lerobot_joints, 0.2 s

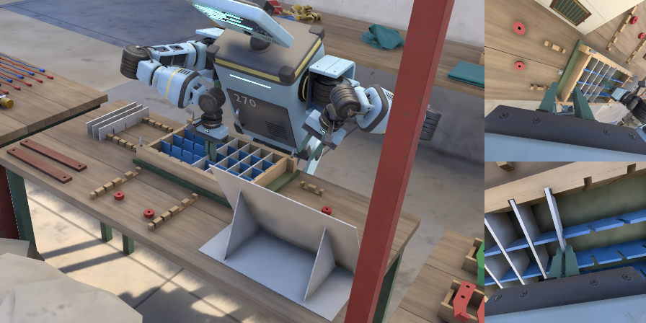R joints 127 16 -102 120 -88 78 103, 355 -19 47, 0 0 -100, -1 -100 0, 4. L joints 113 86 -62 120 122 -94 -129, 369 347 208, 0 -43 -90, 19 -88 43, 30. Torso joints 387. Base. Camera 1591 933 960, -72 -48 -51, -58 81 5
{"right_j1.pos": 126.5, "right_j2.pos": 16.5, "right_j3.pos": -101.8, "right_j4.pos": 120.4, "right_j5.pos": -88.1, "right_j6.pos": 77.9, "right_j7.pos": 103.3, "right_grip.pos": 4, "left_j1.pos": 113.0, "left_j2.pos": 86.0, "left_j3.pos": -62.1, "left_j4.pos": 119.9, "left_j5.pos": 121.9, "left_j6.pos": -93.5, "left_j7.pos": -128.8, "left_grip.pos": 28, "t1.pos": 387.2, "forward.pos": 0.0, "left.pos": 0.0, "turn_left.pos": 0.0}

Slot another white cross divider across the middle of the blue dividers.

{"right_j1.pos": 125.9, "right_j2.pos": 16.4, "right_j3.pos": -102.3, "right_j4.pos": 120.3, "right_j5.pos": -88.8, "right_j6.pos": 77.6, "right_j7.pos": 103.4, "right_grip.pos": 0, "left_j1.pos": 113.0, "left_j2.pos": 86.0, "left_j3.pos": -62.1, "left_j4.pos": 119.9, "left_j5.pos": 121.9, "left_j6.pos": -93.5, "left_j7.pos": -128.8, "left_grip.pos": 28, "t1.pos": 387.2, "forward.pos": 0.0, "left.pos": -0.1, "turn_left.pos": 0.0}
